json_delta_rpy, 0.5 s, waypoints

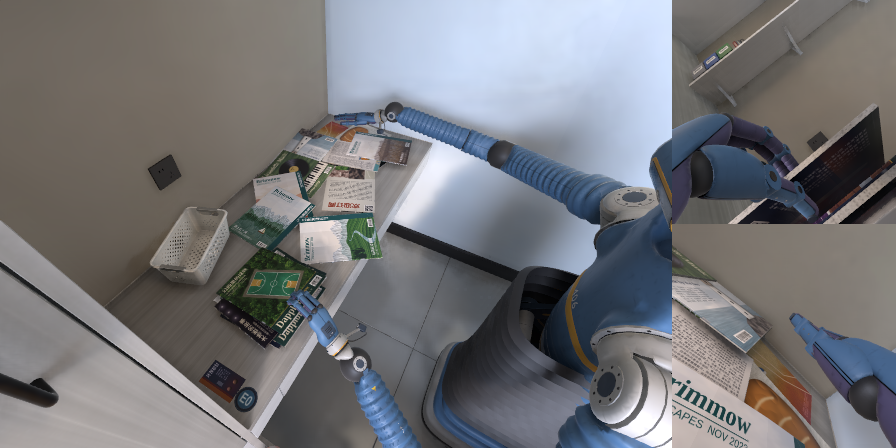R 1030 -603 795, 39 3 -92, 92 6 40, 31, tips 62 120 84, 27 161 111, 4 172 117, -18 160 116. L 759 279 804, 94 -19 -27, -26 6 -96, 32, tips 16 -19 145, 22 -66 142, 8 -65 142, -10 -65 137. Camera 433 611 1643, 34 -58 -74, -87 -50 -1

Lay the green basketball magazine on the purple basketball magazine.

{"right": {"position": {"x": 0.1, "y": 0.5, "z": 0.2}, "thumb": {"thumb_x": 0.0, "thumb_y": 0.1, "thumb_z": 0.0}, "index": {"index_x": 0.2, "index_y": -0.6, "index_z": 0.6}, "middle": {"middle_x": -0.2, "middle_y": -0.5, "middle_z": 0.3}, "ring": {"ring_x": -0.3, "ring_y": 3.4, "ring_z": -4.5}}, "left": {"position": {"x": -61.1, "y": 11.6, "z": -3.1}, "rotation": {"roll": 0.2, "pitch": 0.3, "yaw": 0.0}, "grip": 0.55, "thumb": {"thumb_x": -2.9, "thumb_y": 32.7, "thumb_z": -8.3}, "index": {"index_x": 0.2, "index_y": -8.8, "index_z": 0.0}, "middle": {"middle_x": -1.1, "middle_y": -8.9, "middle_z": -0.1}, "ring": {"ring_x": 0.0, "ring_y": -11.2, "ring_z": 0.1}}}
